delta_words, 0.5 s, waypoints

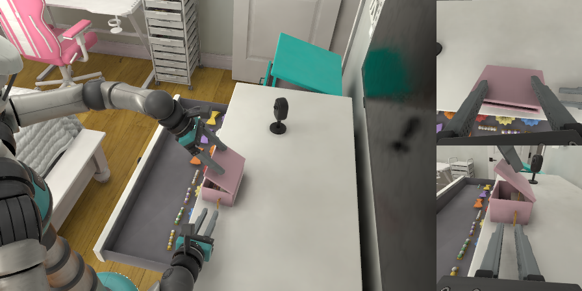R -28 765 486, 27 30 92, 96 0 -28, 18. L 3 680 608, 64 77 -5, -9 0 -100, 74. Camera 891, -1 72 69, 100 1 0

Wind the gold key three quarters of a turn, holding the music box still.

R right 0 L left 16 down 39 away 3 ccw 13 tipleft 4
